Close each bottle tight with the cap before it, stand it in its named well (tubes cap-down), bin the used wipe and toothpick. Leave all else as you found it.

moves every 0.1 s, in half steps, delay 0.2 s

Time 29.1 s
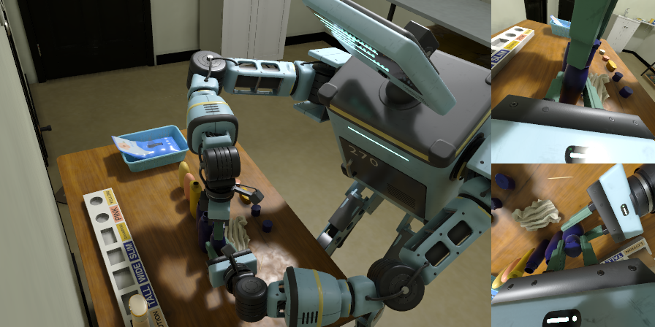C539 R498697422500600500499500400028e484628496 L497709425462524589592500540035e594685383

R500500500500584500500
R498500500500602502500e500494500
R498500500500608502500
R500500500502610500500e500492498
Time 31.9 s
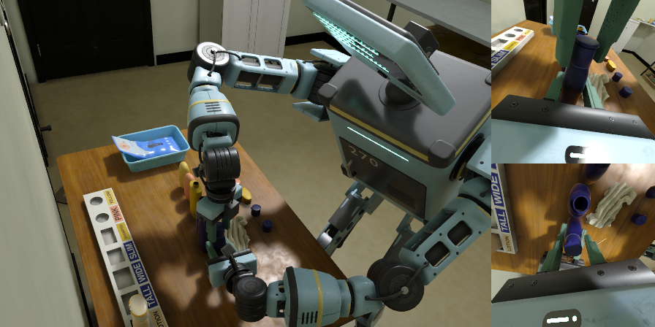C539 R498697422500600500560500580043e486621495 L497709425462524589592500539035e594685383

R500500500497474508500
R498500500496452518500e504486498
R498498498497426528500
R498498498499408536500
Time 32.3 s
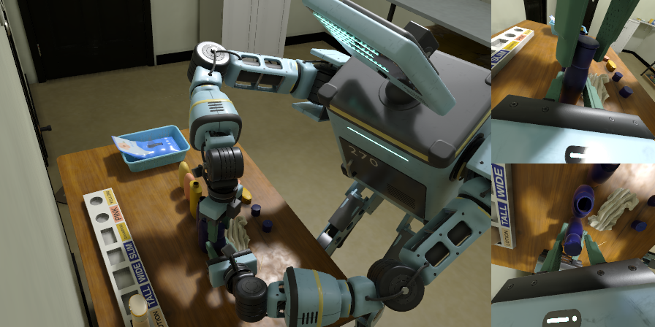C539 R498697422493600497544505590043e486620495 L497709425462524589592500539035e594685383

R498498498504404542500e507480493
R498498498508418537500
R500496498509440529500
R500498500506466518460e505488493 L500500500500500500529
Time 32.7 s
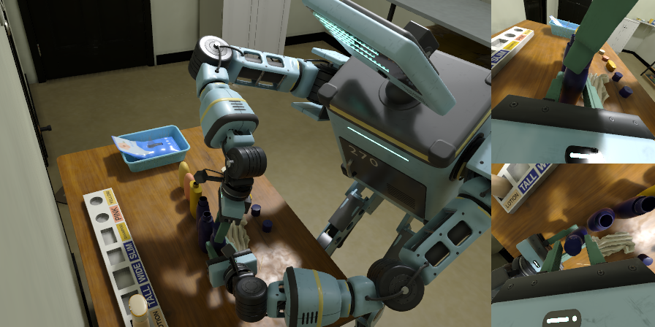C539 R498697422471595488477505597043e487616494 L497709425462524589592500539035e594685383

R500500500503486508460
R500500500502498502467
hold
hold
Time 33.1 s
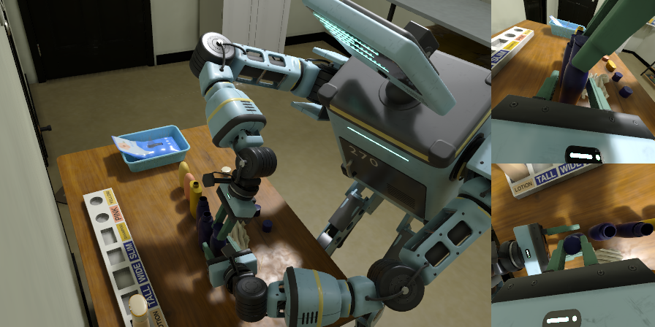C539 R498696422465593486461499592028e488614493 L497709425462524589592500539064e594685383

hold
R500494500
R500484500
R500462500
R500440502
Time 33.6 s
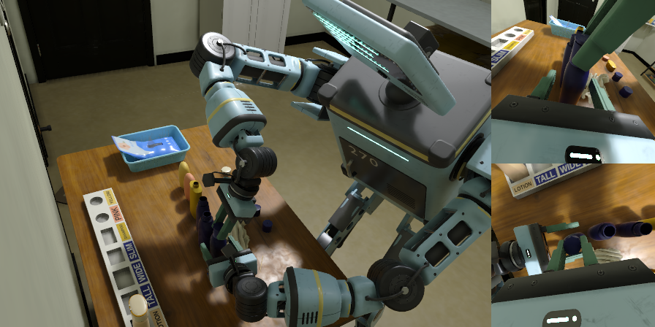C539 R498696422465593486462499592028e488614493 L497709425462524589592500539064e594685383

R500424500500500498500e510460519
R498416498e512456521
R487424491e511466513
R470442479500498500500e507482505
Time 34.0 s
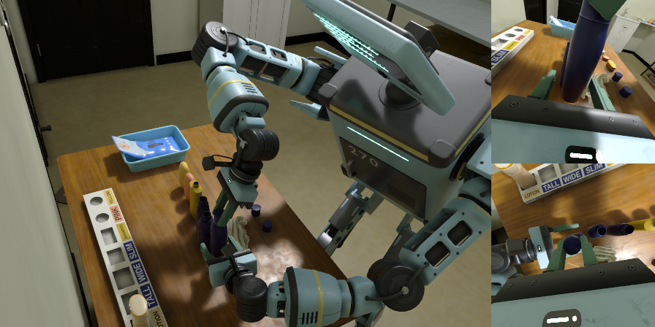C539 R498680421466593486462500592028e490606497 L497709425462524589592500539064e594685383

R448466463500496500500e503498490
R429484448500494500500e500512478
R416496440500494500500e501520464
R412502436498494500500e502524458
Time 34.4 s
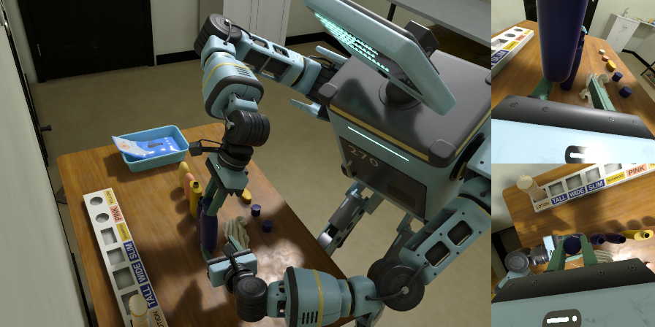C539 R490671416466593486460500592028e491604497 L497709425462524589592500539064e594685383

R411502434498494500500e503530451
R412502436498494500500e507532445
R414506438498494500500e512532441
R420510441
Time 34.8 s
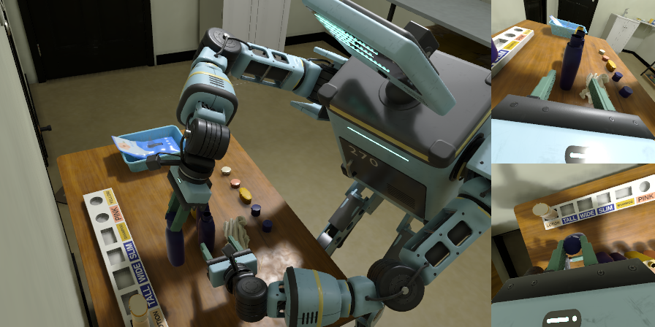C539 R470671402467593484456500590028e491609488 L497709425462524589592500539064e594685383

R429520448500496500500
R440536457500496502500
R457550468498496502500
R476554482
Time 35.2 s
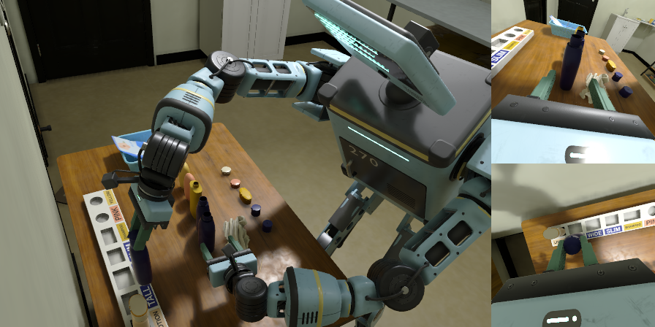C539 R454673390468593483453500588028e495618474 L497709425462524589592500539064e594685383

R491550495
R498538498
R500524500
hold
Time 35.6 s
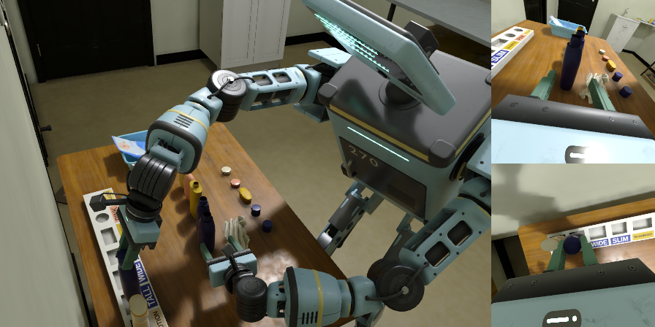C539 R449684387467593482452500588028e497626468 L497709425462524589592500539064e594685383

hold
hold
R498504502500504502500
R498506502500506502500
R498510500500504502500
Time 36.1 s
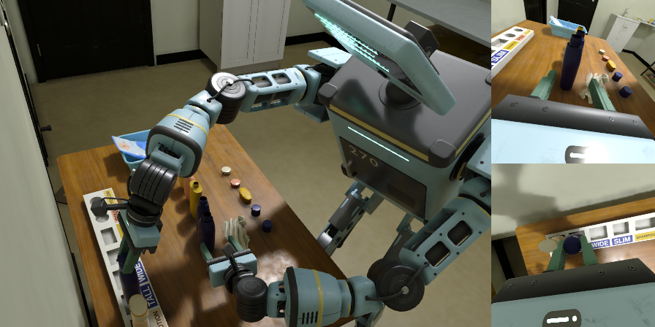C539 R449686387467593482452500588028e496628468 L497709425462524589592500539064e594685383

R498514500
R500518500e502500500
R500520500
R500520500
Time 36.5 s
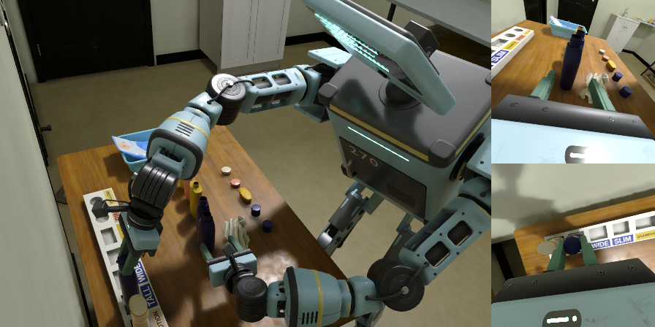C539 R449688387465592483454499589028e496629468 L497709425462524589592500539064e594685383

R500520500
R500516500
R500512500
hold
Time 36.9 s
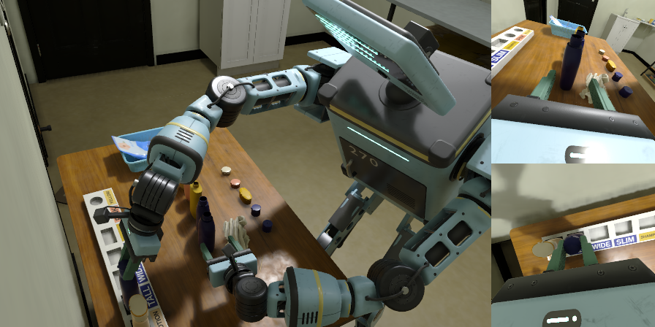C539 R449692387465592483454499589028e497630467 L497709425462524589592500539064e594685383

hold
hold
R500500500500500500513
hold
